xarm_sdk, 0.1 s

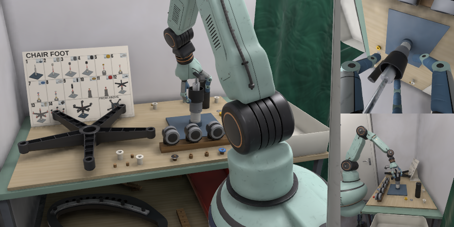R -59 -511 169, -31 -28 -91, 92 -31 -22, 80, tips 0 -48 147, 41 24 146, -42 24 147. Base. Camera 294 576 581, -21 -89 -40, -97 24 -2
arm.set_servo_cartesian([-58.6, -511.2, 169.3, -166.4, 21.0, 76.2])
arm.set_gripper_position(479)
arm.move_thumb(0.0, -48.5, 146.8)
arm.move_index(40.8, 23.5, 146.3)
arm.move_middle(-42.1, 24.3, 146.9)
base.move(0.0, 0.0, 0.0)

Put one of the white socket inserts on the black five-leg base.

arm.set_servo_cartesian([-55.4, -508.4, 178.3, -166.4, 21.0, 76.2])
arm.set_gripper_position(480)
arm.move_thumb(0.0, -48.7, 146.7)
arm.move_index(41.2, 23.7, 146.3)
arm.move_middle(-42.0, 24.2, 146.8)
base.move(0.3, 0.2, 0.0)
